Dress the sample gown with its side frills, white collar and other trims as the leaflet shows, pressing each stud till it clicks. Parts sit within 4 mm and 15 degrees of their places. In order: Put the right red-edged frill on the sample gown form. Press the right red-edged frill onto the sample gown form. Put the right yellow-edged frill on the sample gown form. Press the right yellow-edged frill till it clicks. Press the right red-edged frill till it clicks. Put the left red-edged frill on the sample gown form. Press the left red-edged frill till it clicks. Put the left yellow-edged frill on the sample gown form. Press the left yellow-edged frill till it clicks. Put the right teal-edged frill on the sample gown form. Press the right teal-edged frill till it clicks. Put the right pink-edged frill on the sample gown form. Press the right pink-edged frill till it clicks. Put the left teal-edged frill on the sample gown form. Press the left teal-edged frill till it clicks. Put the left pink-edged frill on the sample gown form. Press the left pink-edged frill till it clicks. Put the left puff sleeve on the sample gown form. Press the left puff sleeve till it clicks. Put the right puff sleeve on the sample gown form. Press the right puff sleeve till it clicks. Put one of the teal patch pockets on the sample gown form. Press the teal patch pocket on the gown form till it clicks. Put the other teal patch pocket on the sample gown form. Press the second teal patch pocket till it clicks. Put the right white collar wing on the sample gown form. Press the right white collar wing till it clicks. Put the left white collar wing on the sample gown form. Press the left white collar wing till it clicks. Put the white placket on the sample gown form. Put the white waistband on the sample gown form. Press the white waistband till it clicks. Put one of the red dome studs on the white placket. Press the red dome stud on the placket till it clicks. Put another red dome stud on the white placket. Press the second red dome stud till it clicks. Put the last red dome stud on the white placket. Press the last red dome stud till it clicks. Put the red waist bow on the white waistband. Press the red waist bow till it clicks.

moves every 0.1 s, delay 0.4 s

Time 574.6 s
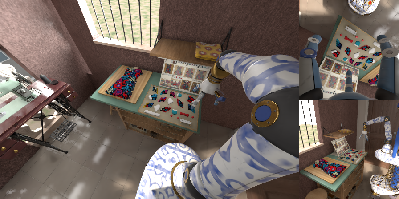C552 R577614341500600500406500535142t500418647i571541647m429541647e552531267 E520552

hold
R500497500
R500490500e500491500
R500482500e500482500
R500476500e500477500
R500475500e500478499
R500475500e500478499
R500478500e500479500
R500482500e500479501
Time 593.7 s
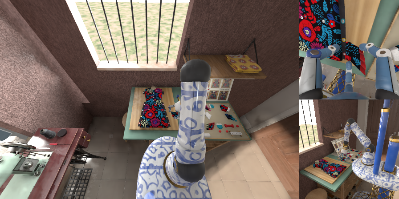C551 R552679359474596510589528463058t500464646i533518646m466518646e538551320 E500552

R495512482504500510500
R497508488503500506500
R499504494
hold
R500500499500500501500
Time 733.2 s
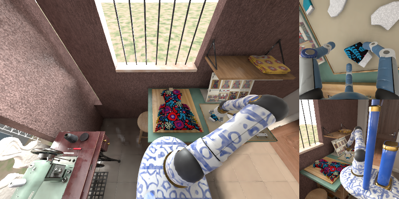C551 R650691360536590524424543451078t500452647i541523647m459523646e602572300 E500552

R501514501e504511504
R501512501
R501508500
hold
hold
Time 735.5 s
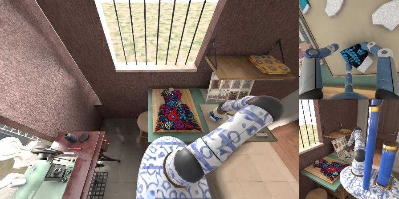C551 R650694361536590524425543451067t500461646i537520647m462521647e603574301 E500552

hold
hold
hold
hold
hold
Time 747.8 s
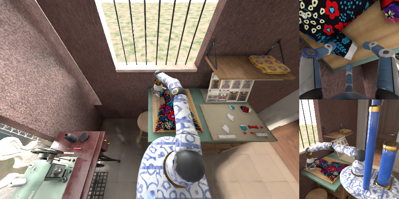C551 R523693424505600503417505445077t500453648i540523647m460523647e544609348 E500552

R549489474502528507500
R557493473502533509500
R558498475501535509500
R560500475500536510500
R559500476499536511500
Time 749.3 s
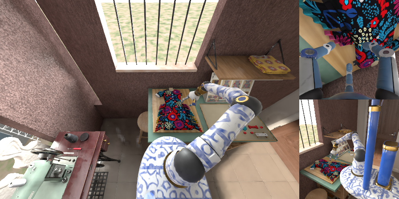C551 R592686393475595519442470576078t500452647i540523647m460524647e603587310 E500552

R511500496498506502500e503504495
Re500500499
R500500500500500500500
hold
hold
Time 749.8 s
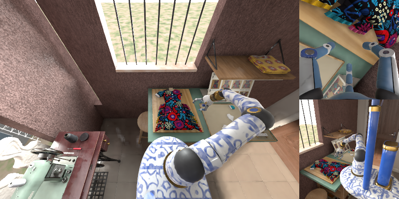C551 R613686385468591524484470594078t500452647i540523647m460524647e611593300 E500552

B500497500
B501491500
B501483500
R501500500 B502477500
B502471500
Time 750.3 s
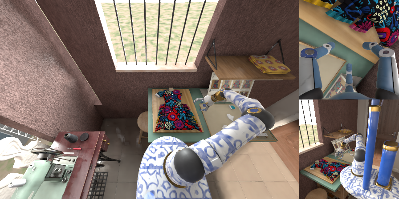C551 R615686384467591525488470595078t500452647i540523647m460524647e611593300 E500552

B502464501
B503459501
B503454500
B503450500
B504446501
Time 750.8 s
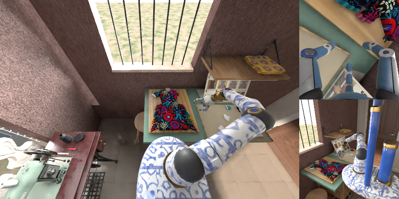C551 R615686384468591525488470595078t500452647i540523647m460524647e610593300 E500552

B504444501
B504442500
B504442500
B504442501
B504442501
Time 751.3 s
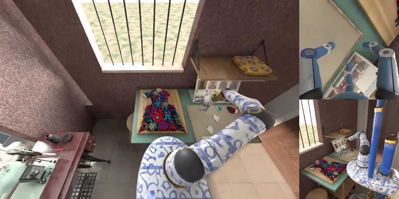C551 R615686384467591525488470595078t500452647i540523647m460524647e608593300 E500552

B504445500
B504447500
B503451501
B503455501
B503459500
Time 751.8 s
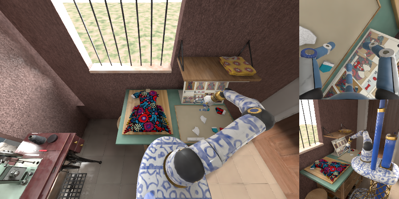C551 R615686384467591525488470595078t500452647i540523647m460524647e608593300 E500552

B502465500
B502472500
B501479500
B501485500
B501492500
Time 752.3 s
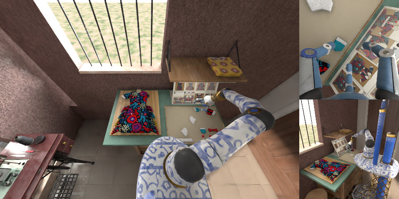C551 R614686384467591525488470595078t500452647i540523647m460524647e611593300 E500552

hold
hold
hold
hold
hold
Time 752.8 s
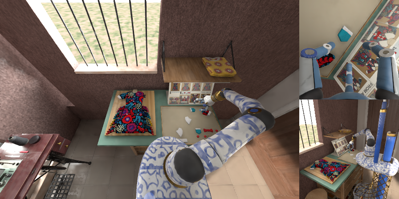C551 R614686384467591525488470595078t500452647i540523647m460524647e611593300 E500552

R501500499
R507502497499503501500
R516504493498507503500
R529507487496513505500
R537509483495516506500
R532508486495514506500
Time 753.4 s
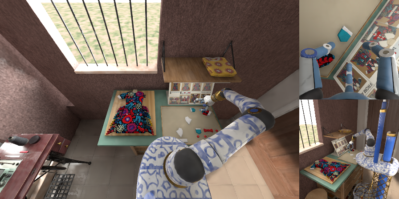C551 R615686384467591525488470595078t500452647i540523647m460524647e611593300 E500552

R522506490496510504500
R512503495
R504501498
R500500500500500500500
hold
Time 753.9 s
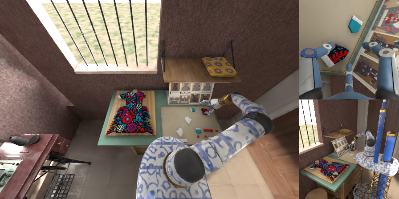C551 R628689378465590526510476597078t500452647i540523647m460524647e614599298 E500552

hold
R497505499499499500500
R495511499499498500500
R496513499499498500500
R498512500
R499511500
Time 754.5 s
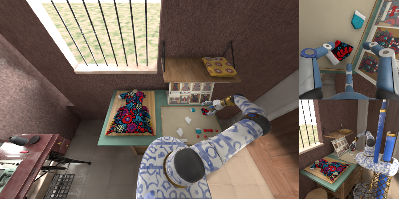C551 R631690377465590526515478597078t500452647i540523647m460524647e614601298 E500552

R499509500
R500505500
hold
hold
hold
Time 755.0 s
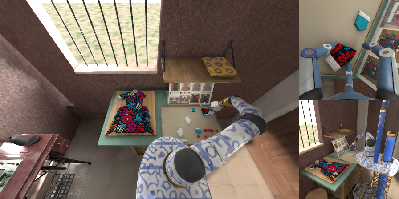C551 R630696376464590524512480597078t500452647i540523647m460524647e614604300 E500552

Rt500505500i496498500m504497500
hold
Rt500505500i496497500m504497500
Rt500505500i496497500m504498500
Rt500502500i498499500m502499500
Rt500502499i497499499m504497499
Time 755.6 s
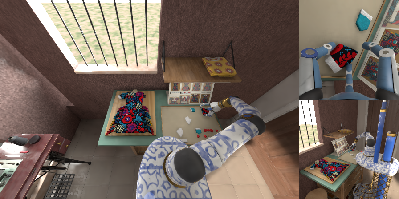C551 R630697376464590524512480597074t500455647i539522647m461523647e614605300 E500552

R500497500t500503499i496498499m505496499
R500493500
R500489500t500504500
R500487500
R499490500
Rm503495499
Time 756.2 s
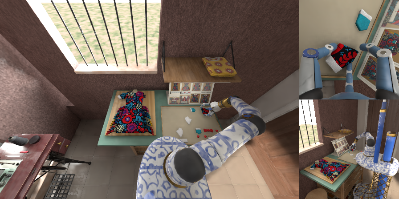C551 R630697376464590524512480597065t500457646i533519646m464522647e614605300 E500552

R500499500
hold
hold
R497495494500499499500
R493490488500499498500
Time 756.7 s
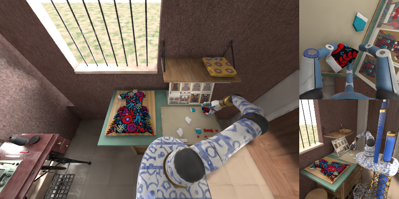C551 R630692376464590524512480597064t500458647i531518646m465522647e614602299 E500552

R487480477499498497500e502466475
R481473467499498496500
R476467460499497495500
R472466459498497496500
R467470465498497496500
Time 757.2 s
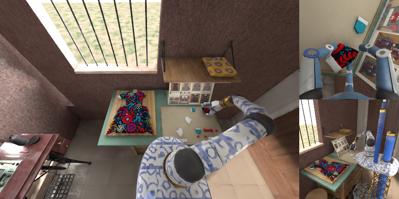C551 R628690373466591523511479597064t500458647i531518646m465522646e614598296 E500552

R460477475498497497500
R450486489498497498500
R443494501498498499500e481476508
R439499508499499499500
R437500510499499499500
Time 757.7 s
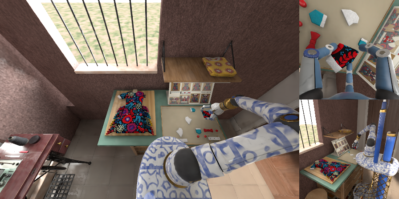C551 R614674354473594520505480598064t500458647i531518646m465522646e609571280 E500552

R436500511
R437500511500498499500
R438501510500498499500
R437501510499499499500m502495500
R437501510499499499500
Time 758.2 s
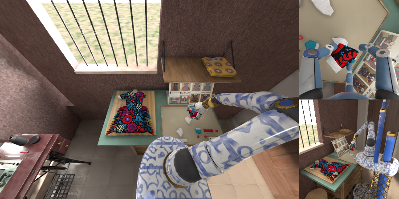C551 R583672356476596518502482598064t500458647i531518646m465522646e597557285 E500552

R437500510500499499500
R437500510500499499500e461495527
R438500510499499499500e460497525
R437501510499499499500e456499525
R438501510500499498500e455500522
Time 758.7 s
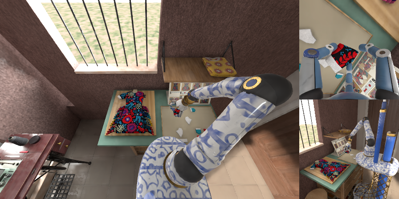C551 R551673361478596516500483599065t500458647i531518646m463521647e580550300 E500552

R441501509500499498500e457502518
R447500508500499499500e462504515
R461500506e472503510
R477500504500499500500
R489500502
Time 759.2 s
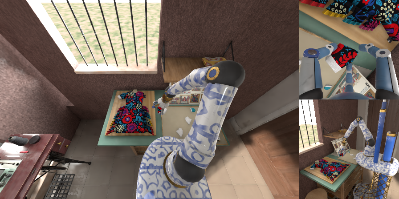C551 R519674367481597515498484599065t500458647i531518646m463521647e558548314 E500552

hold
hold
hold
hold
hold
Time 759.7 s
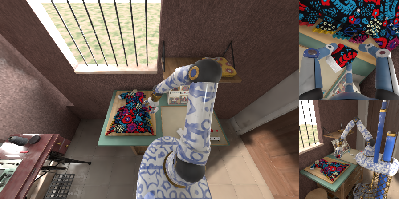C551 R504674370482597515497485599065t500458647i531518646m463521647e545550319 E500552

R501501499
R502504496
R504508491e490498498
R505512486e484497497
R506513484e483497498
R507514483e484498499
R507512485e485499499
R506509487e486499498
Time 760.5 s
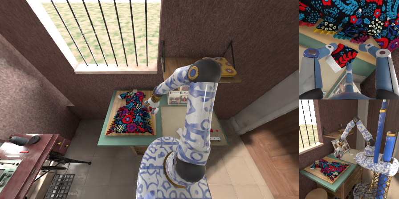C551 R504676368482597515497485599065t500458647i531518646m463521647e543550319 E500552

R504505491e486499497
R502502495500501499500e484499497
R500499500m504496499e479498495
R498496505e471498493
R496493509e465499491
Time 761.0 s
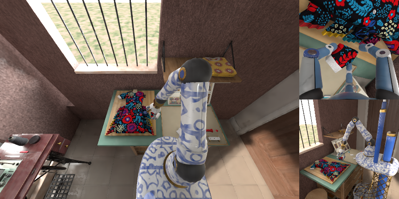C551 R508682360482597515497484599065t500458647i531518646m463521647e536549318 E500552

R494491512e462501490
R494490513e464503490
R494489514e466505490
R494489513e471505491
R495490512500499500500e476505493
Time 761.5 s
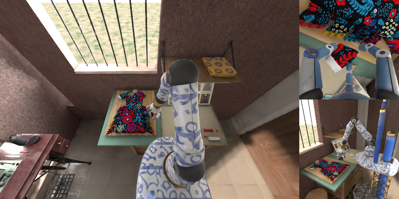C551 R508681361482597515498484599064t500458647i531518646m464521647e524548315 E500552

R496492510e482505495
R498494506e488504496
R499497503
hold
hold
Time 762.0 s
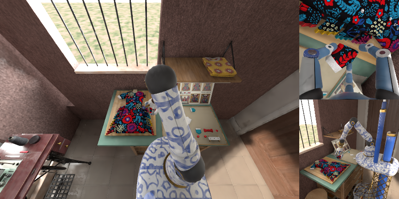C551 R504675368482597515497484599064t500458647i531518646m464521647e508550310 E500552

hold
R496503503
R491506509501501502500
R487512523501502504500
R485516537502504506500
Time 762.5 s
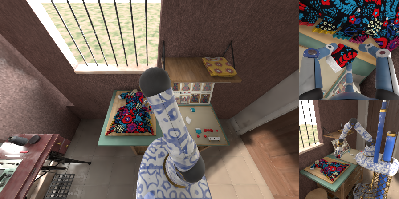C551 R504674370482597515497484599064t500458647i531518646m464521647e504551309 E500552

R486518551502504507500
R488517560503504507500
R491517565503504508500e504543536
R492516565503505508500
R493515562503504508500
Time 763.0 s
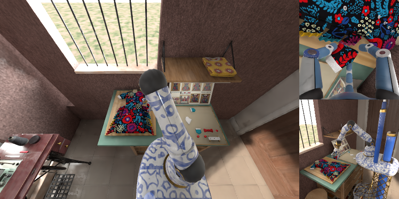C551 R498679381477596517501483599064t500458647i531518646m464521647e503557316 E500552

R495513556504504507500
R497509541503503505500
R498505526502502503500
R499502513502501502500
hold
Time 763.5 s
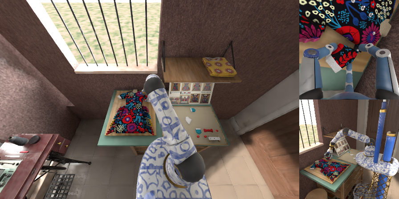C551 R493688414467592521510481598064t500458647i531518646m464521647e506580334 E500552

hold
hold
hold
R499502501501499500500
R497505503502498500500
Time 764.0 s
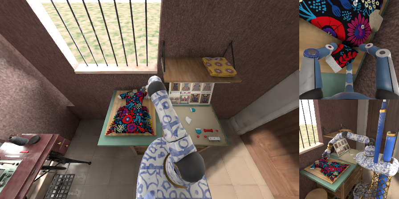C551 R492690423464590524513479597064t500458647i531518646m464521647e509591340 E500552

R497506503
R498505501
R500503500
hold
hold
hold
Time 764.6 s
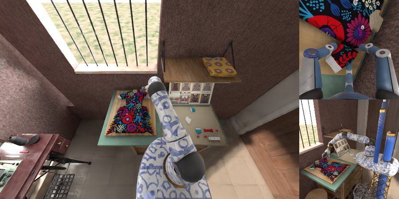C551 R491692424463590525511477597064t500458647i531518646m464521647e510592340 E500552

R500502499t500502500m502498500
R499504499t500501500m501500500
Rt500499500i501501500m499500500
R500499500t500498500i502501500m498501500
R500491500t500497500i503502500m498501500
R501484499500500499500t500497500i503502500m497501500
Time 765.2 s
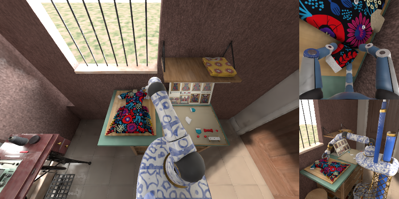C551 R491693424463589525512477597064t500458647i531518646m464521647e510593340 E500552

R505486497496500494500t500497500i505503500
R509494494491500487500t500499500i506503501
R512499493488500482500
R514500491488500481500
R514500492488500482500
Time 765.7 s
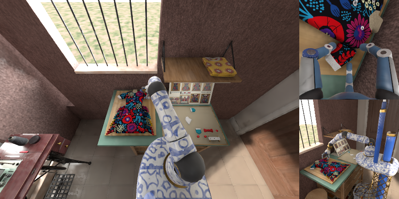C551 R491690424464590526512477597070t500455647i534520646m461523647e509591339 E500552

R512500493490500484500i501501500
R507503496493500489500
R503505497496500495500
R502506499
R501506500
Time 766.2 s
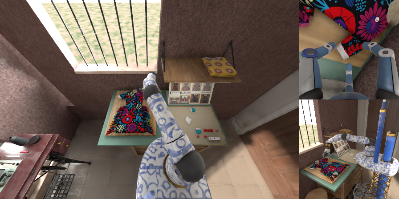C551 R498689420490599508507493599076t500453647i539523647m460523647e504598339 E500552

R500506500
R500508500
R500511500
R500515499
R501515499
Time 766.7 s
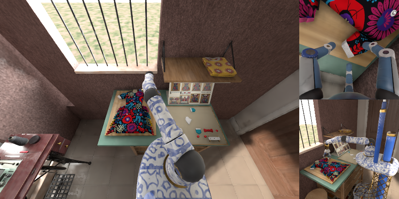C551 R500691419500600501507499600077t500453647i540523647m460523647e504605340 E500552

hold
Ri503502504
Ri503503504
R502511498t500503500i499501504m502499500
R501504499498500498500t500509500i494497503m507496500
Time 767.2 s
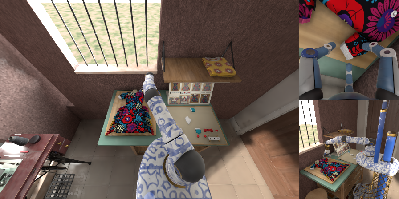C551 R500693420497600503507497600075t500453647i538522644m460523647e505606341 E500552

R501498499499500499500t500502499i499500502m502499499e496500499
R501494498499500498500t500508498i488494499m511493497
R502490494498501497500t500519495i474486492m524486492
R505490484498503497500t500529491i465480484m534480485
R509493472499506497500t500497502i504502503m496502503
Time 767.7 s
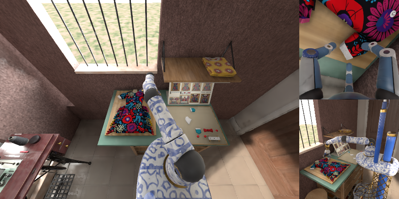C551 R500693420496600503507497600071t500457647i538521645m462522647e505604341 E500552

R512496458500508498500t500488505i516509507m485509507
R515498446500510499500t500486505e475457471
R517499440499512499500
R518500439499512499500
R519500440500512499500
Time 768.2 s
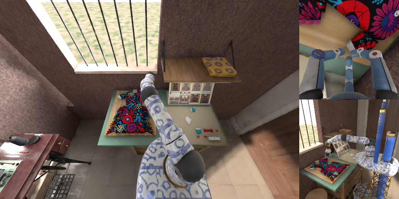C551 R502689413499600502511498599015t500479641i511506638m488506639e499596336 E500552

R522501441500512499500e496470477
R528503445499512499500e502475484
R534504449499512500500e511478492
R541505453499512500500
R545506456500512500500
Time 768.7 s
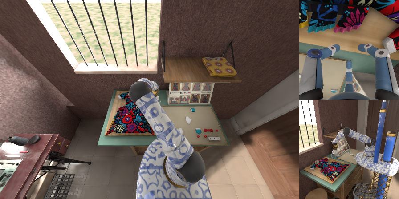C551 R511689384500600504531496595053t500465647i530517646m470517647e491575322 E500552

R546507458500512500500
R547507458500513500500e534489510
R547507458500512499500
R548507459500511499500
R550505463499509500500
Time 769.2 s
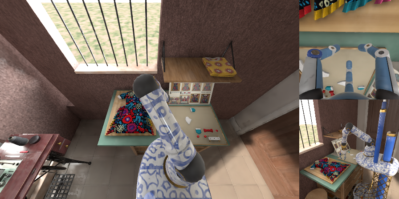C551 R529691358500600504550496586053t500465646i530517646m470517647e499563319 E500552

R553503467498507500500e534506516
R556500474498503500500e533509516
R558498482498500500500e536511515
R561499489498498501500e538513514
R561500495e537516513
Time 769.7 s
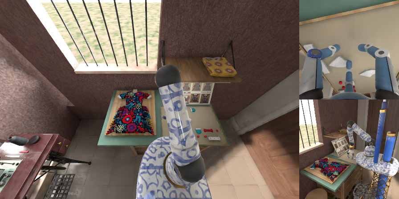C551 R553694337501600505567495574053t500465646i530517646m470518647e519558325 E500552

R559500499498499500500
R552500500
R539501501499499499500
R524500501
R511499501
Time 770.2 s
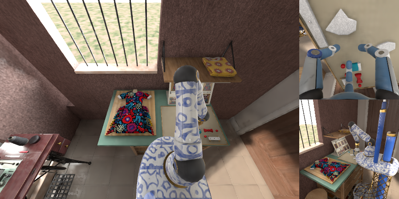C551 R584694328500600502568499574053t500465646i530517646m470518647e539565332 E500552

R504500500500500500500
hold
R499500500
hold
hold
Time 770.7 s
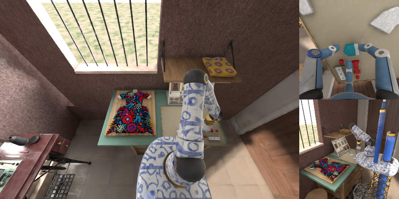C551 R602694328500600500567500574053t500465646i530517646m470518647e549570335 E500552

hold
R502504503500501499500
R504509505501502498500
R504512505
R502511502
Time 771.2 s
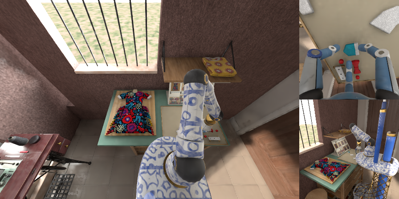C551 R602695328500600500567500575053t500465646i530517646m470518647e549570335 E500552

R501509500
R500508500
Re499505503
hold
hold
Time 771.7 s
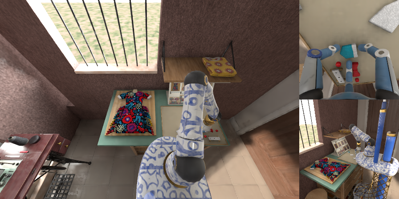C551 R603699329501600501568499573053t500465646i530517646m470518647e551573337 E500552

Rt500502500i498500500m502499500
Rt500504500i496498500m504498500
hold
hold
Rt500504500i496498500m504497500
R500504501
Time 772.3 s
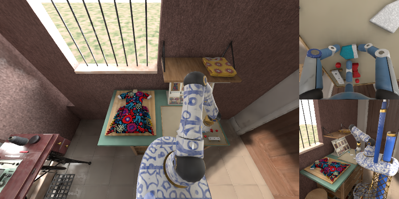C551 R603700330502600501568498573053t500466646i530517646m470517646e551575338 E500552

Rt500505500i496498500m504497500
Rm504498500
hold
Rt500502500i501500500m499500500
Rt500503499i497498499m504498499
